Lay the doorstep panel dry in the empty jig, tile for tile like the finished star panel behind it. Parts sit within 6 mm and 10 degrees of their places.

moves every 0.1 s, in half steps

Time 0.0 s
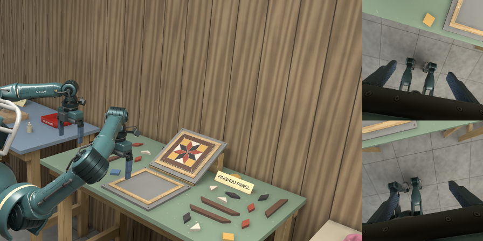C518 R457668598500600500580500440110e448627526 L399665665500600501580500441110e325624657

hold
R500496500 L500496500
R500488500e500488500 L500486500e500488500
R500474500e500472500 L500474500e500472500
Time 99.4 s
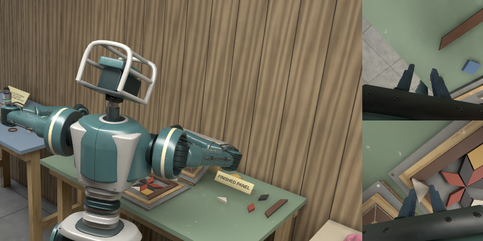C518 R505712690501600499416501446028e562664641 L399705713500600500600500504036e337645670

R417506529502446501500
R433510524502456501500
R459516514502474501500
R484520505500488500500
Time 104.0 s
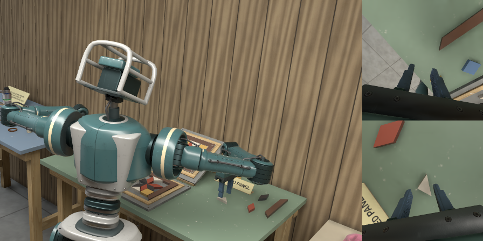C518 R567720667500600500430500429042e585654594 L399705713500600500600500504036e337645670

R498534499
R500518500500500500485
hold
hold
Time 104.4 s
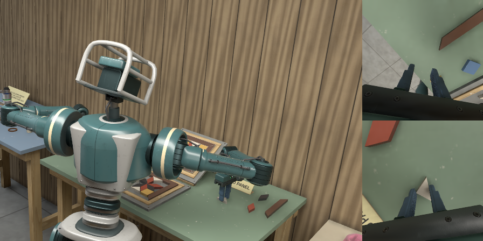C518 R567723667500600500430500428028e585655594 L399705713500600500600500504036e337645670

hold
R500498500
R500484500
R494468501501498498500
R472454503501482498500
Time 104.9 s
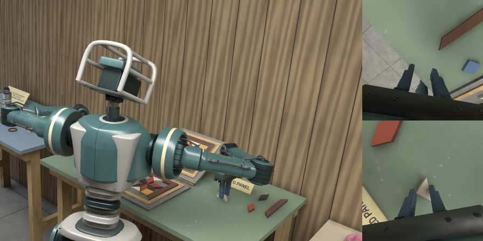C518 R566719667501600500432501427028e585654594 L399705713500600500600500504036e337645670

R445448505500466500500
R424460509499452502500
R411482510497442500500e494502546
R407494509500440500500
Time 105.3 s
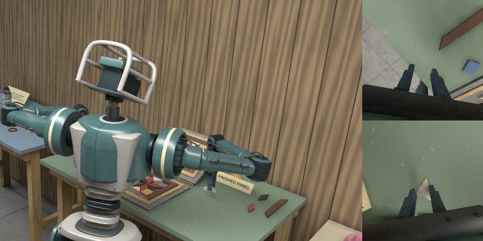C518 R549712669501600500464500407028e585654600 L399705713500600500600500504036e337645670

R405498508500440500500
R405500508500440500500
R407502509500440500500
R407500509499440502500
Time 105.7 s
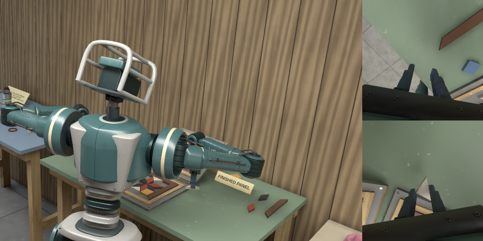C518 R529712670501600500508500400028e581657613 L399705713500600500600500504036e337645670

R406500510499440502500
R405500508500440500500
R405500508502440501500
R407500509500440503500
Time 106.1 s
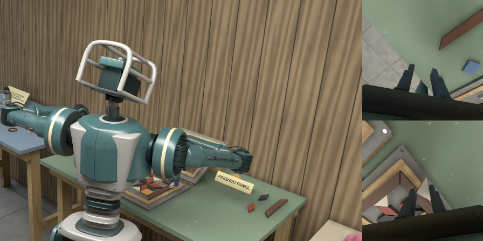C518 R509712672501600500551500414028e573660629 L399705713500600500600500504036e337645670

R410504508499442502500
R421506507500450500500
R438510505500460500500
R465516503500476500500
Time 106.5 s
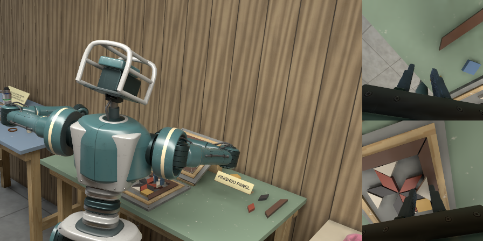C518 R493714674502600500577499437028e562663642 L399705713500600500600500504036e337645670

R486520502
R497514500
R500504500502500501500
hold
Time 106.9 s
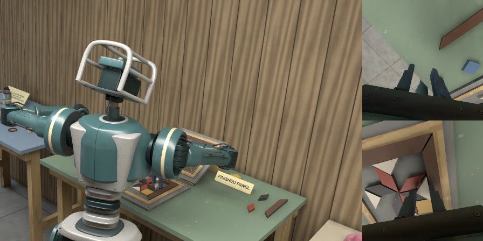C518 R493716674501600501579499438028e561664642 L399705713500600500600500504036e337645670

hold
R500506497
R500512497497500500500
R500516497
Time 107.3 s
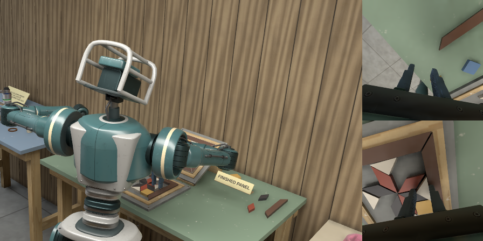C518 R493718673501600500579499438028e561665642 L399705713500600500600500504036e337645670

R498516499
R500510500
R500504500
hold
hold
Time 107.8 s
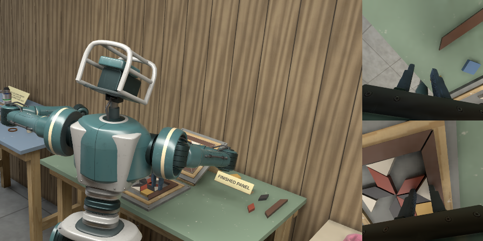C518 R493720673501600499579499438028e561666642 L399705713500600500600500504036e337645670

hold
R500500500500500500508
hold
hold
hold
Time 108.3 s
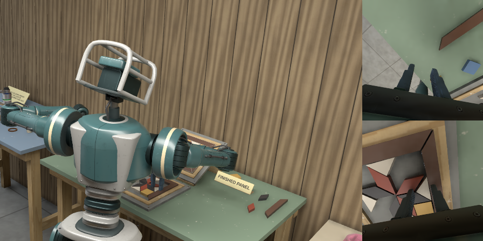C518 R493720673501600500579499438036e561666642 L399705713500600500600500504036e337645670

R503494500
R506478499
R522466497500500500515
R561466489500502500500
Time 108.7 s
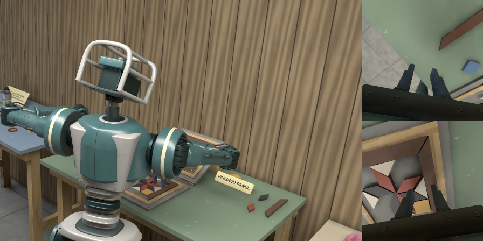C518 R496715673501600500578499438042e563663641 L399705713500600500600500504036e337645670

R598474482
R617486477500504500500
R621496475500504500500
R624500475500504500500
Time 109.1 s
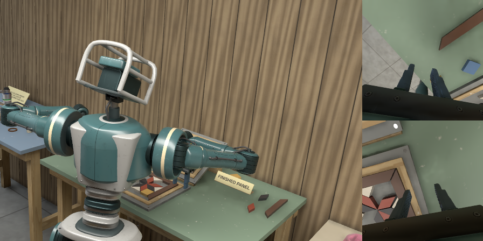C518 R521712668500600500577499436051e577658622 L399705713500600500600500504036e336645670

R624500475500504500500
R622500476501504498500
R622500476501504498500
R625500476498504499500
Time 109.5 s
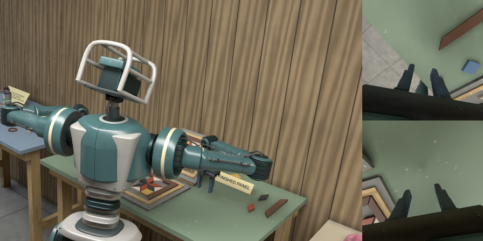C518 R548712662500600500575500433051e585652599 L399705713500600500600500504036e336645670

R624500475498504499500
R622500476500504500500
R622500476501504498500
R622502476500504497500
